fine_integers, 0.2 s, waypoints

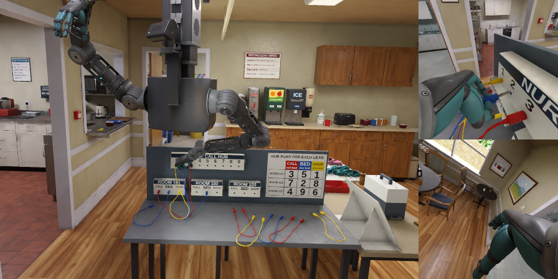R 470 -253 955, 0 0 -100, 100 0 0, 96, tips 15 -12 123, 21 106 124, 4 106 125, -13 107 122. L -246 -72 255, -48 -13 -87, -26 97 0, 2, tips 18 -36 106, 18 -59 107, 6 -45 62, -10 -43 55. Base. Camera 1507 545 812, -95 -25 -19, -26 97 3
47037,-25255,95486,22212,22213,9,9600,1494,-1204,12306,2111,10565,12424,395,10633,12532,-1254,10668,12163,-24598,-7208,25453,3430,-26032,941,169,1789,-3553,10563,1820,-5943,10736,639,-4502,6180,-1008,-4332,5494,0,0,0

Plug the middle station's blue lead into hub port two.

47013,-25239,95470,22211,22213,14,9600,1492,-1200,12307,2112,10562,12425,393,10631,12533,-1256,10666,12164,-25016,-7277,24753,3443,-26037,943,0,1895,-4454,10159,2016,-4947,10136,637,-4504,6172,-1010,-4335,5486,1,0,0
